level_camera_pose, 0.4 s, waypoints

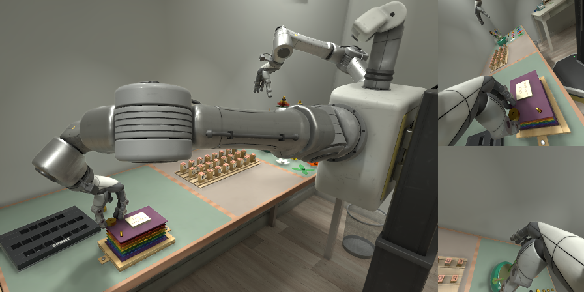R 210 252 1354, 0 100 0, -31 0 95, 104, tips 9 -10 133, 25 112 135, 7 113 135, -11 113 131. L -262 475 660, 0 100 1, -45 1 -89, 33, tips 15 -26 134, 26 -75 136, 7 -75 135, -11 -44 71. Base. Camera 569, 2 36 93, 100 -5 0
R553563588500600500469500595104t500500500i500500500m500500500r500500500 L434619415500600501455501411033t500500500i500500500m500500500r500500500 B500500500

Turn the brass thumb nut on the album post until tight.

L435619415500600501455501411033t500501499
